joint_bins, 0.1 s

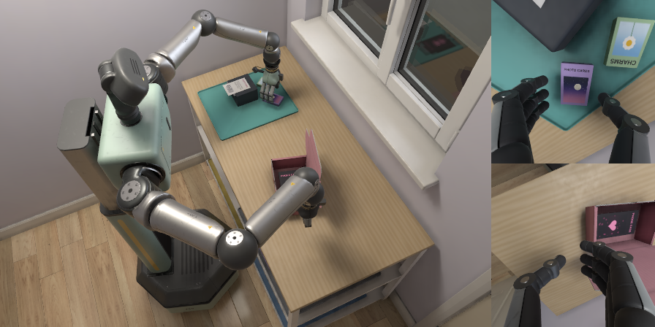R joints 106 42 -109 95 -72 18 54, 567 -205 949, 0 20 -98, 0 98 20, 22, tips 0 -21 145, 23 19 146, 0 19 146, -23 19 147. L joints 99 58 -124 75 -66 12 -17, 543 505 820, -1 -1 -100, 56 83 -2, 78, tips 0 49 145, 23 -47 147, 0 -47 147, -23 -47 147. Torso joints 706. Base. Camera 397 -811 2202, -1 56 -83, 99 -9 -7

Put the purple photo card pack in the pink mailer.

128 128 128 128 128 128 128 44 128 128 128 128 128 128 128 128 128 128 128 128 123 127 128 126 132 128 128 158 128 128 128 128 128 128 128 128 128 128 128 128 128 128 128 128
